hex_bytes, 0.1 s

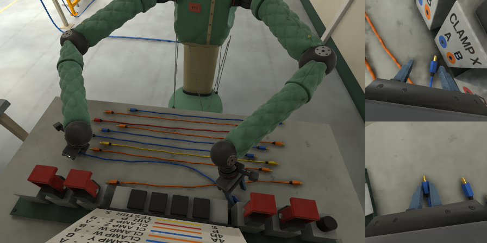R -451 747 390, -48 87 13, 26 0 97, 18. L 210 745 212, 35 87 -35, -71 0 -71, 64. Base. Camera 764, 1 81 59, 100 -1 0

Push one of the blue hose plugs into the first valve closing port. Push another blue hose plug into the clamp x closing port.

800800800800800800FFF8008018097FA80B7FDC82800800800
